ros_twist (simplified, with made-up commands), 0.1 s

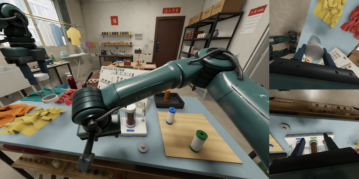R 346 77 123, 34 4 -94, -11 99 0, 63. L 509 353 298, -1 1 -100, 100 -5 -1, 55. Base. Head -5 28. Camera 120 -8 433, 88 -8 -46, -9 -100 0

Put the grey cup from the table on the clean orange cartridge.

right_twist: {linear: {x: -0.066, y: -0.213, z: -0.057}, angular: {x: 0.00, y: 0.00, z: 0.00}}
right_gripper: {position: 0.063}
left_twist: {linear: {x: 0.000, y: 0.000, z: 0.000}, angular: {x: 0.00, y: 0.00, z: 0.00}}
left_gripper: {position: 0.045}
cmd_vel: {linear: {x: 0.000, y: 0.000}, angular: {z: 0.00}}
head: {pan: 0.00, tilt: 0.00}
